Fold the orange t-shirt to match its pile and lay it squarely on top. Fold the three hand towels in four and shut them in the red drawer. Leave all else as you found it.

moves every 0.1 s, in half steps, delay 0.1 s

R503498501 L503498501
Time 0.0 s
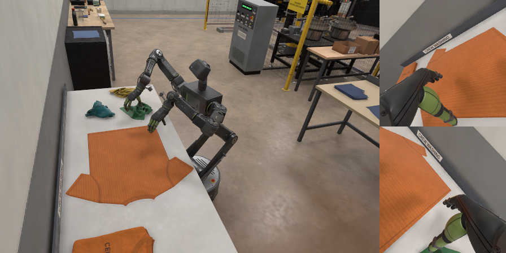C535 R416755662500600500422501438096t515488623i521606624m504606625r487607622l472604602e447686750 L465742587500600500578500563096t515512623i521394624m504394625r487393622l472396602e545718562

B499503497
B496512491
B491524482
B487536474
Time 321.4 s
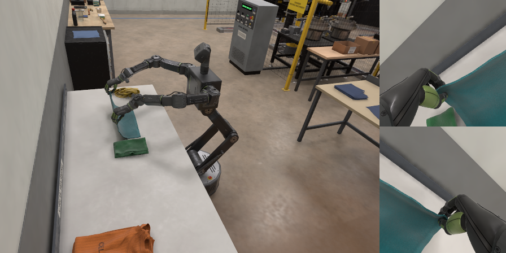C535 R359757710472595490410470468000t515544622i522558625m504557624r487554622l472556609e444710782 L394756616471595490590530532000t515458623i521442625m504443625r488448622l473446609e498698599

R528542509497500512500 L526544508496500511500
R533538511497500512500 L532538508497500512500
R539534514495500513500e516526530 L537536510497500512500
R543532514495500513500e518528531 L541532513495500513500
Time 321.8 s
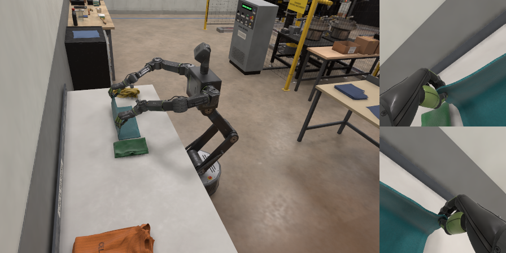C535 R365766712464592487413461469000t515545622i522558625m504557624r487554622l472556609e447716788 L399766617464592487587539531000t515458623i521442625m504443625r488448622l473446609e500703595

R546532515497500512500 L543532514495500513500
R545532517497500512500 L545532513497500512500
R542532516495500513500 L543534514497500512500
R541532515495500513500 L541534513495500513500e509530490
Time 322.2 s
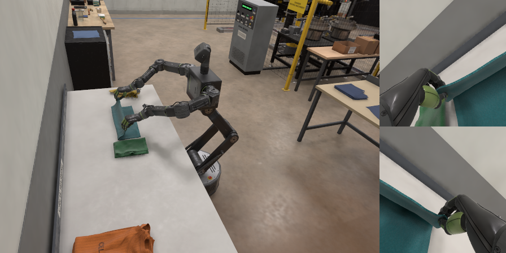C535 R374773715455588484418452470000t515545622i522559625m504557624r487554622l472556609e451723796 L407773621455588484583548530000t515458623i521442626m504443625r488448622l473446609e503710591

R543532514497500512500e512518512 L541532513495500513500e507530495
R543530514497500512500e522528521 L540530511497500512500e507534495
R543530514495500513500e527536521 L542532512497500512500e508536494
R544530516495500513500 L543530514495500513500e507536497
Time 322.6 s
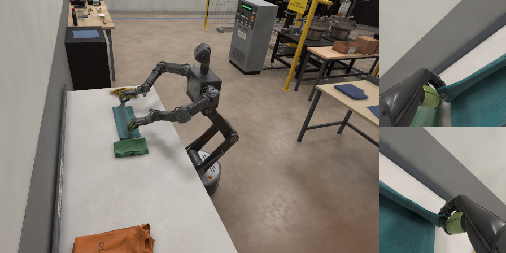C535 R381779718448583481422444472000t515545622i522559625m504557624r487554622l472556609e456729801 L414779623448583481578556528000t515457623i521442626m504443625r488448622l473446609e506717589

R544528516498500514500 L543530514495500513500e506538499
R544526516497500512500 L542526512497500512500e503534503
R538520512496500511500 L535520511498500510500
R527514508497500508500 L527514508497500508500
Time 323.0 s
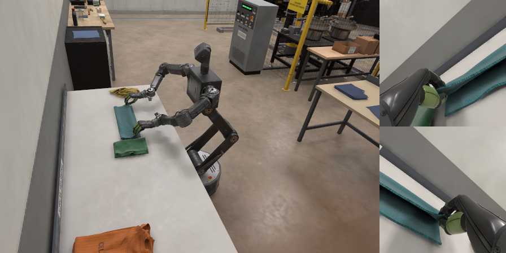C535 R391786722439576478428435474000t515545622i522559625m504557624r487554622l472556609e462735806 L424786627439576478572565526000t515457623i521442626m504443625r488448622l473446609e507725589

R514506502
L504502500
hold
hold
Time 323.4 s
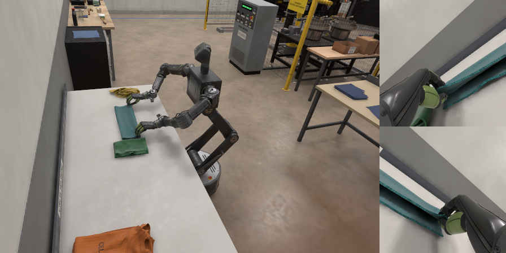C535 R394787723437575477430433475000t515545622i522559625m504557624r487554622l472556609e463737807 L426787627437574477570567525000t515457623i521442626m504443625r488448622l473446609e508728589

R503496501
hold
Rt502511495i499490497m500497499 Lt502485494i499512496m500506498r500499500
Rt501509496i499492497 L504496498t501493498i499508498m500504499r500497500l500498501
R504496500t501508497i499492497 Lt500504501i499502499m500499500r500493500l500494501
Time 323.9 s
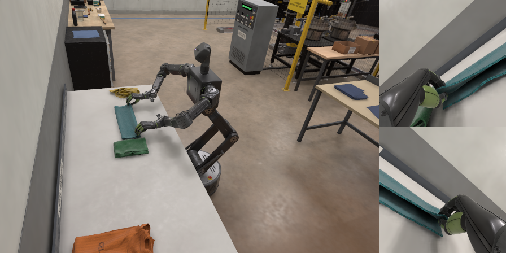C535 R394787723438575477430433475000t515545622i522559625m504557624r487554622l472556609e463736807 L426787627437575477570567525000t515457623i522442626m504443625r488448622l473446609e507728589

Rt501501500i499495499m500499500r500502500l500502500 L504498500t500507502i500500499m500498500r500493500l500493500
Rt500493502i499499500m500501501r500504500l500504500 L504498500t500508501
Rt500491502i499500500r500505500l500505500 Li500499500
Rt500489502i500503500m500504501r500505500l500505500 Lt500504500i500497501m500498500r500497500l500497500
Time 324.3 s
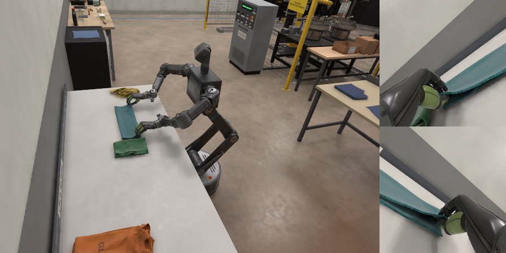C535 R394787723437575477430433475000t515543622i521558625m504558625r487555622l472557609e464736807 L426787627437575477570567525006t515463624i521442625m504442625r488442622l473440609e508728589

Rm500503500 Lt500502500m500498500
R504496500t500497500r500502500 L504496500i500498500
hold
Rt500498500i500502500m500502500r500503500l500503500 Lt500502500i500497500m500497500r500498500l500498500
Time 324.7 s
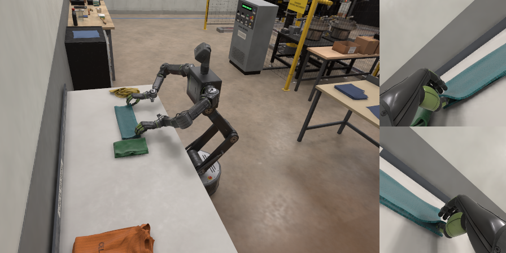C535 R394787723438575477430433475013t515532625i521561625m504561625r487561622l472563609e464736807 L426787627437575477570567525013t515467624i521440626m504440625r488438622l473437609e508727589

Rt500498500
R504498498 Li500498500m500498500
hold
Rt500498500i500503500m500503500r500502500l500502500 L504498500t500503500i500498500m500498500r500498500l500497500
R504496498
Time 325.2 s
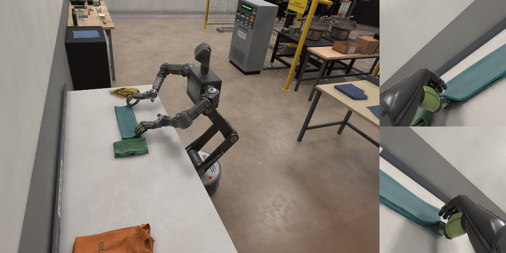C535 R394787723438575477430433475017t515531624i521563625m504563625r487564622l472566609e464736807 L426787628437575477570567525017t515469624i521437625m504437626r488436622l473435609e508727589

Rt500498500i500502500 Lt500502500l500498500
R503496501
R505498502 L507498501
R513500505 L514500502
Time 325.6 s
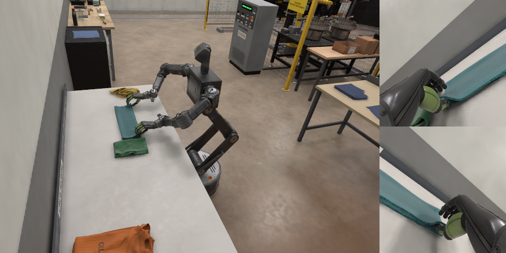C535 R395787723438575477430433475022t515529624i521565625m504566625r487566622l472568609e464736807 L427787628437575477570567525022t515472624i521435626m504435626r488435622l473432609e508727589

R525502507 L525502507
R533502510501500502500 L533502510
R540500511t500498500i500502500m500501500r500502500l500502500 L539500514t500502500i500498500m500498500r500498500l500498500e504504498
R541498513 L541498513e504504498
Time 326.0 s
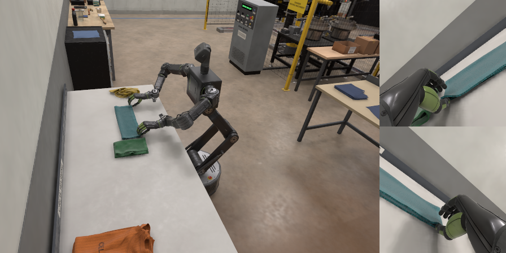C535 R398787724437575477430433475022t515528624i521565625m504566625r487566622l472568609e466736809 L430787629437575477570567525022t515472624i521435626m504435626r488435622l473432609e509729588

R536494513502500495500t500498500i500502500m500502500r500503500l500503500 L535494511501500497500t500502500i500498500m500498500r500497500l500498500e505498496
R522490506503500488500 L522492506504500489500
R510482502505500482500t500498500i500501500m500502500 L510484502505500482500t500502500i500498500m500498500l500498500
R506478499506500480500i500501500 L506478499508500479500
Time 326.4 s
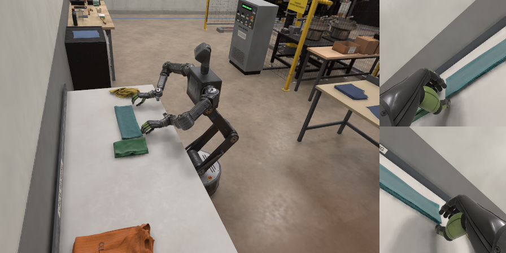C535 R406787727440577478427436474026t515526624i521568625m504567625r487569622l472570609e469734813 L438787632440577478572564526026t515474624i521433626m504433626r488432622l473430609e510728587

R504472500508500479500t500498500i500502500m500502500r500501500l500501500 L504472500508500479500t500502500i500498500m500498500r500499500l500498500
R504466500507500477500 L504466500507500477500
R504460500507500477500t501498500i500502500r500502500l501502500 L504462500507500477500t500502500i500499500m500499500r500498500l500499500e504450494
R504456500508500479500 L504458500508500479500l500499500
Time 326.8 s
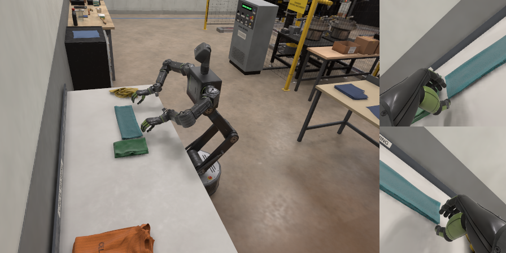C535 R407782728453587483418450471030t514525624i521569625m503569625r487570622l472571609e469729814 L439782632453587483582550530030t515476624i521431626m504431626r488431622l473428609e512721585

R504452498508500479500i500501500m501501500r500502500l500502500 L502452499508500479500i500499500m500499500r500498500l500498500
R502448499507500477500t500499500r500501500 L502448499507500477500m500499500l500499500
R501442497507500477500t500498500i500501500m500502500r500501500l500502500 L502442499507500477500t501502500i500498500m500498500r500498500l500498500
R500438500507500477500r500501500l500501500 L501438497507500477500l500499500e510440502
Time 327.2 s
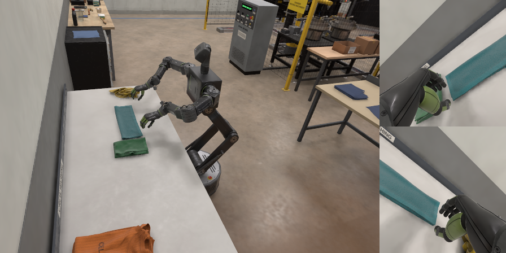C535 R408772728468594488412466468032t515523624i521571625m504570625r487572622l472573609e467722814 L440772632468594488588534532032t514477624i521430626m504430626r487428622l473426609e514710583

R501442497506500480500i500501500l500501500e486470493 L499440498506500480500l500499500
R503454497504500485500m500501500e487474490 L500452500504500485500e502472505
R503468497502500490500 L502468499503500492500e503484503
L504488498e503490501
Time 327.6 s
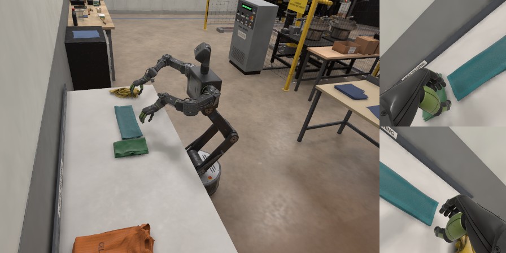C535 R408762728480598493408479467035t515521624i521572625m504572625r487573622l472574609e465716813 L440762633481598493592521533035t515479624i521428626m504428626r487427622l473426609e516700584

hold
R503498501 L503498501500500500500
hold
L502498499
hold
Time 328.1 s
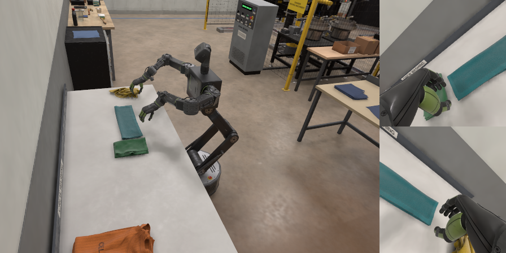C535 R408760728483598494407482467036t515521624i521572625m504572625r487573622l472575609e465716812 L440759633483598494593518534036t515479624i521428626m504428626r487427622l472425609e516698584

B500499500
B504493500
B511481500
B519468500
R492504508499500498500 L491500508499500498500 B525458500
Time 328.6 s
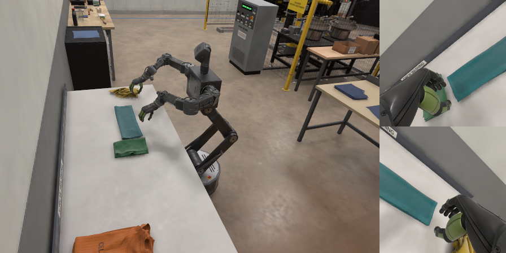C535 R406759729483598494408482467036t515521624i521572625m504572625r487573622l472575609e462716815 L438759634483598494592518534036t515479624i521428626m504428626r487427622l472425609e513698586

R491506510 B529452500
B530451500
B528454500
B522463500
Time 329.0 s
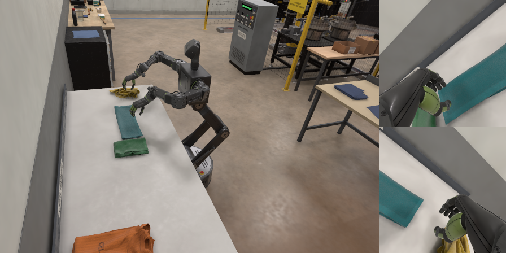C535 R387760746484598494407483467036t515521624i521572625m504572625r487573622l472575609e444716829 L419759650484598494593517533036t515479624i521428626m504428626r487427622l472425609e495698601

B516473500
B508486500
hold
hold
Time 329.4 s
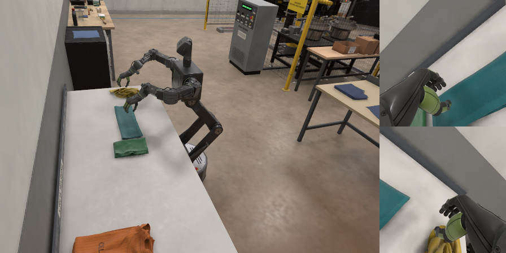C535 R376760755484598493407483467036t515521624i521572625m504572625r487573622l472575609e433716838 L408759659484599494593517534036t515479624i521428626m504428626r487427622l473425609e485698609

hold
hold
L496500506
R499500503
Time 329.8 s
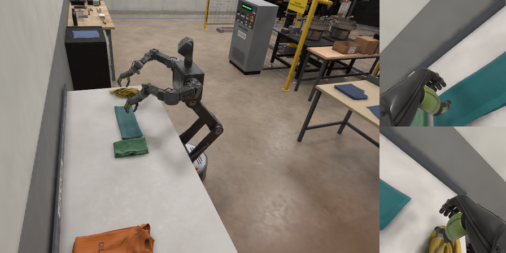C535 R377759753483598494407482467036t515521624i521572625m504572625r487573622l472575609e433716838 L409759658483598494593518534036t515479624i521428626m504428626r487427622l473425609e485698610

hold
hold
hold
L502498499i500499500m500499500l500499500
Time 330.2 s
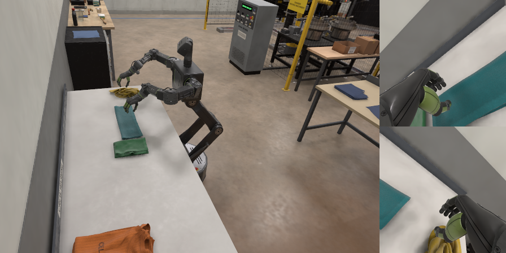C535 R376760754484598494407483467036t515521624i521572625m504572625r487573622l472575609e433716838 L408760659484598494593517534036t515479624i521428626m504428626r487427622l473425609e485698610

R502496505 L497498508499506498500
R501492513 L494498516499514498500t500502500i500498500m500498500r500498500l500498500
R500486520501500497500 L489498525500522496500
R502484523 L486498532500528496500t500502501i500498500m500498500l500498500
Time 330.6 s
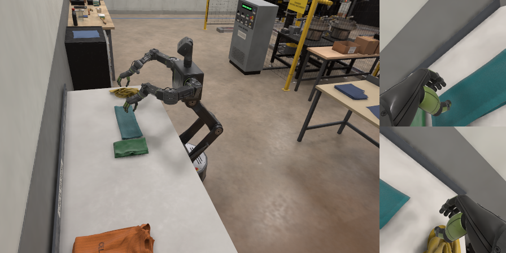C535 R376759755484598494407482467036t515521624i521572625m504572625r487573622l472575609e434716839 L407759660484599494594517529037t515479624i521427626m504427626r487427622l472424609e484698610

R502484525501500497500 L483498536500530496500t500502501
R502484525501500497500 L483500536499530494500t500502500i500498500m500498500r500498500l500498500
R501482526501500497500 L483500536499530494500
R502484523501500497500 L483500536500530496500t500502500i500498500m500498500r500498500l500498500e482492514
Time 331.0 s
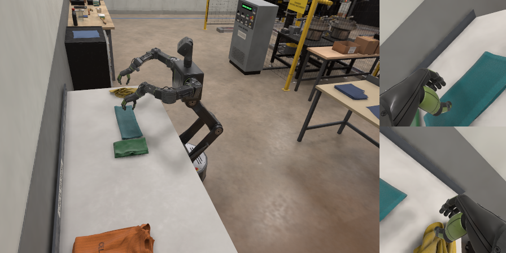C535 R376757760486599495407485467036t515521624i521572625m504572625r487573622l472575609e437715842 L404760667487599497599513511041t515481625i521425626m504425626r487425622l472423609e481698612

R502484523501500497500 L484500538500530496500e479490518
R502486523501500497500 L485500535499530494500t500502500i500498500m500498500r500498500l500498500
R503486523501500497500 L485502535499530494500
R503484521501500497500 L485502535502530495500t500502500i500498500m500498500r500498500l500498500
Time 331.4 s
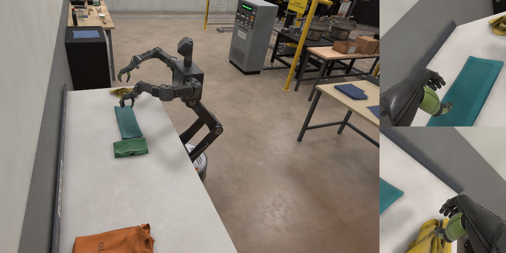C535 R376753766488599495407487467036t515521624i521572625m504572625r487573622l472575609e441714845 L400760676492600499599507485046t515484625i521423626m504423626r487423622l472420609e476696616

R503484521503500497500 L486502537502530495500
R504486520 L484500538500530496500t500502500i500498500m500498500r500498500l500498500
R504488520501500497500 L484502538500530496500
R502488519501500497500 L486502537499530494500
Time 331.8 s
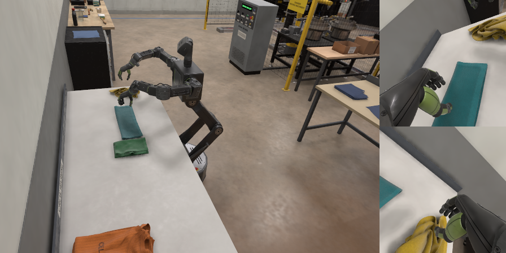C535 R376751771490599497406490466036t515521624i521572625m504572625r487573622l472575609e443713847 L396761684497600500593503463050t515485625i521421626m504421626r487421622l472418609e471697620

R504488518501500497500 L485504540498530495500e468512532
R504486518501500497500 L483506540497530497500e469512533
R504486520500500496500 L484508542497530499500e466518537
R505488522502500495500 L484510544497530499500e465526539
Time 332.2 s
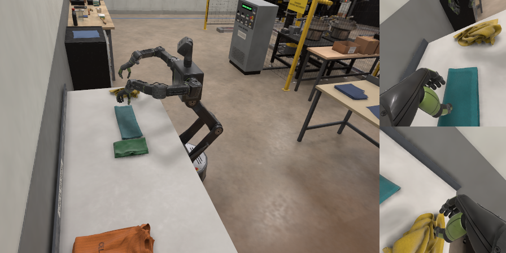C535 R376749775492600497406492466036t515521624i521572625m504572625r487573622l472575609e446713848 L392763693501600499582498443051t515486625i521420626m504420626r487420622l472417609e464699627

R505488522 L483514547497530497500e465530544
R506488519501500497500 L482518549497530497500e463530551
R506486519501500497500 L484520548497530499500
R505488517503500497500 L485524546497532499500
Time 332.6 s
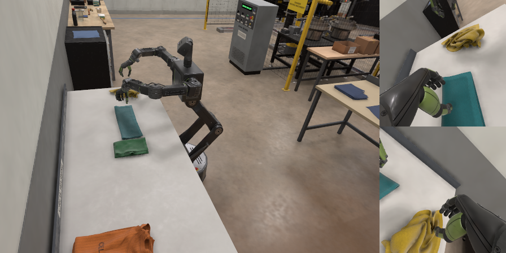C535 R377747780495600498406495466036t515521624i521572625m504572625r487573622l472575609e448713850 L387766703503600496567495426051t515486625i521420626m504420626r487420622l472417609e457705636

R505490515503500497500 L485524541497532497500
R503490512500500496500 L487526536495530498500
R504492509500500496500 L491528530496530500500
R505494507 L493532525497528499500
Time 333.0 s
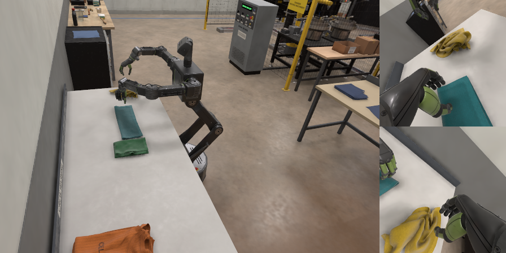C535 R377745784498600499406497466036t515521624i521572625m504572625r487573622l472575609e450712850 L384771711504600493551492414051t515486625i521420626m504420626r487420622l472417609e450713648

R503496503502500499500 L496540517497520497500
L499546512495510498500
L501554506496504500500
L502558504496502500500
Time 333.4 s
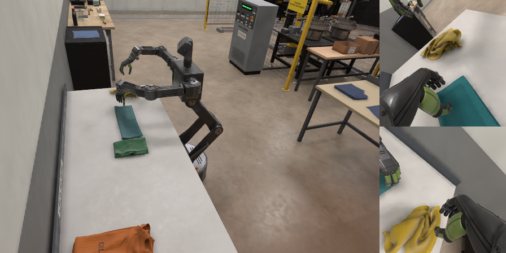C535 R377745785499600500406499466036t515521624i521572625m504572625r487573622l472575609e450712850 L382781717505599489534488407051t515486625i521420626m504420626r487420622l472417609e447720657

L502548499
L502532499
L504516498
L505514496i499499500
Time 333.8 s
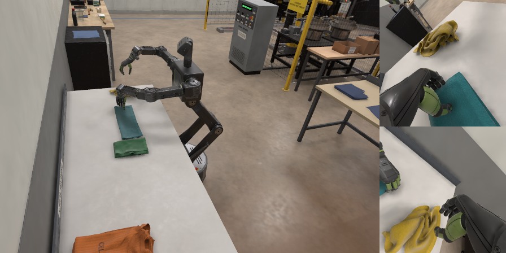C535 R377744785499600500406499466036t515521624i521572625m504572625r487573622l472575609e450712850 L382790717505599487533487407050t515486625i521420626m504421625r487420622l472417609e447726661

Lm500496502
hold
L504512494i500498500m501495502
Li500497500m501494502
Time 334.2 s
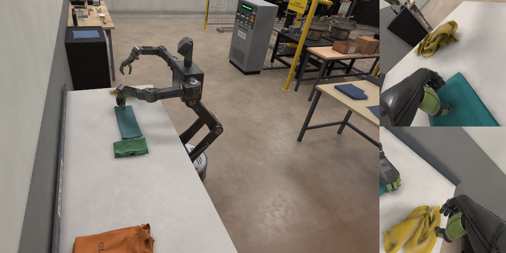C535 R377745785499600500406499466036t515521624i521572625m504572625r487573622l472575609e449712850 L382791718504599488533488407050t515486625i521421625m504423624r487420622l472417609e447726661

Lt500496500i500501500m500498502r500507500l500507500
L506512493t501492499i500505500m500501501
L505512491495500498500t501486498i500508499m500503501
L506510489t501479495i500512498m500505500r500503499l500503500
Lt501480495i500512498m500505500r500504500l500503500
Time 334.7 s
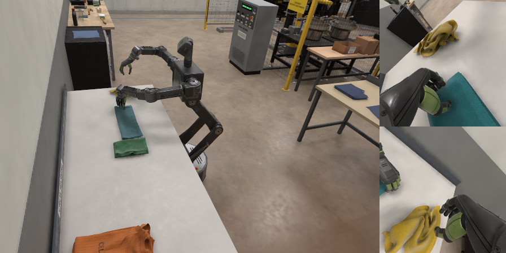C535 R377745785499600500406499466036t515521624i521572625m504572625r487573622l472575609e449712850 L382791718504599487533487407035t516476623i521426625m504426623r487426622l472424609e447726661

L507508490497498497500t501487497i500509499m500505501r500505500l500505500
L506506493497498497500t501493498i500507499m500504501r500506500l500506500
L506506493497500497500t500498501i500504500m500502502r500505500l500505500
L507504495497500497500i500503500m500503500r500505500l500505500
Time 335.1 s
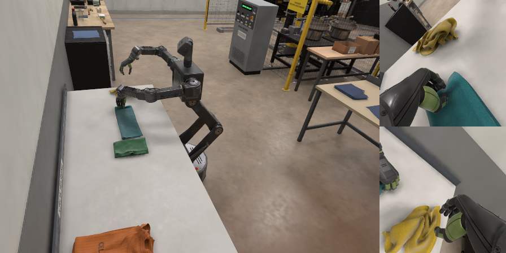C535 R377745785499600500406499466036t515521624i521572625m504572625r487573622l472575609e449712850 L382792716505599486534485407012t516461620i521437623m504433623r487432622l472430609e447726660

L506504493t500501502i500501501m500502501
L506504493497500499500t500496499i500504500m500503500r500504500l500504500
L505504491497500499500t500497499m500503500
Lt501492498i500507499m500504500r500503500l500503500
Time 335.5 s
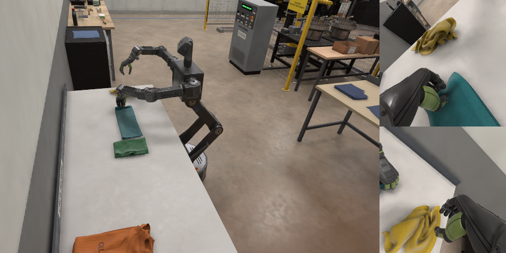C535 R377744785499600500406499466036t515521624i521572625m504572625r487573622l472575609e449712850 L382791716506599485533484407010t516461621i521438624m504435624r487437622l472435609e447726661

L505504491496500500500t501493499i500506499e503510501
L505504491t501489497i500508498m500505499r500502500l500502500
L505506491t501488495i500510497m500506498r500503500l500503500
L505506491497500499500t501488495
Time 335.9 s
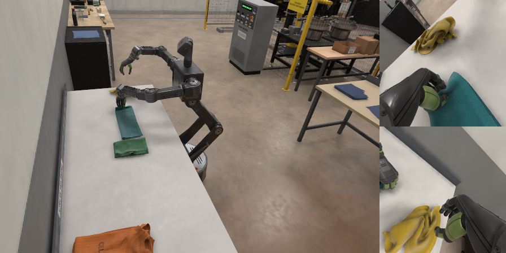C535 R377745785499600500406499466036t515521624i521572625m504572625r487573622l472575609e449712850 L382791716506598483533482407007t516460622i521438624m504437625r487440622l472438609e447727661

L505506491t501488495i499511497
L505506491497500499500r500501500
L504506489m500505498
L504506489495498498500r500501500l501501500
L504506489t501487495m500506498
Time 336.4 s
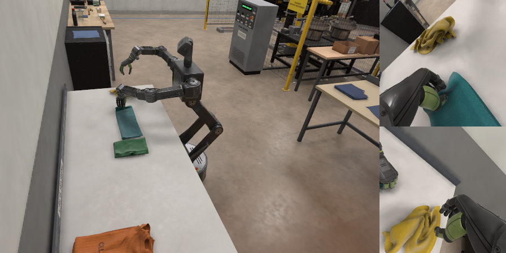C535 R377744785499600500406499466036t515521624i521572625m504572625r487573622l472575609e449712850 L383791715506598483533482407006t516459621i521439625m504438624r487442622l472440609e447727661

hold
Lr500501500l500501500
Li500511497
hold
hold
Li499511496r500501500
Lt501486495
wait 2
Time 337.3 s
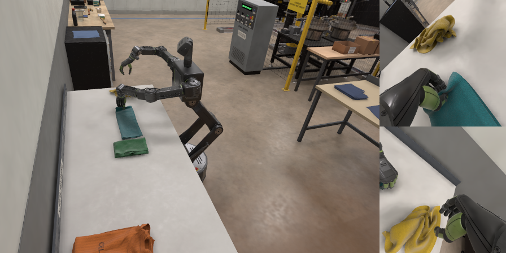C535 R377744785499600500406499466036t515521624i521572625m504572625r487573622l472575609e449712850 L383791715507598481533480408005t516460622i521439625m504439624r487444622l473442609e447726661

L505500491503500501500m500506498
L506492489505500502500i499512496
L507482486511500504500l500501500
L507472486513500505500m501506498
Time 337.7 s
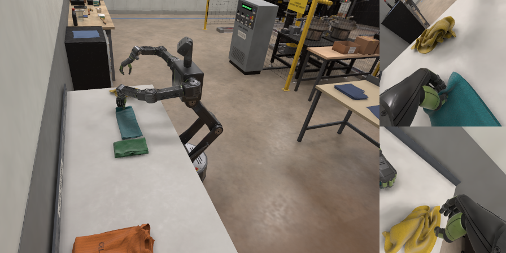C535 R377745785500600500406500466036t515521624i521572625m504572625r487573622l472575609e449712850 L383790714506599484533483407005t516459622i520439625m503439625r487444622l473442609e448726659

L507468486513500505500
L508468488512500503500i500513496
L507470486512500503500
L507470486511500504500r500501500
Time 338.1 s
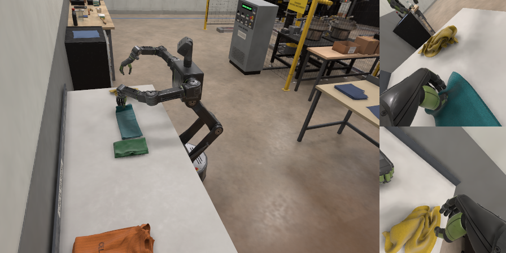C535 R377744785499600500406499466036t515521624i521572625m504572625r487573622l472575609e450712850 L384784711502600493534493406005t516459622i521439625m504439625r487444622l473443609e450726650

L508472483508500503500t501486495
L508472483510500502500m500507497
L507472482510500502500l500501500
L509474481508500503500t501486494i499514495r500501500
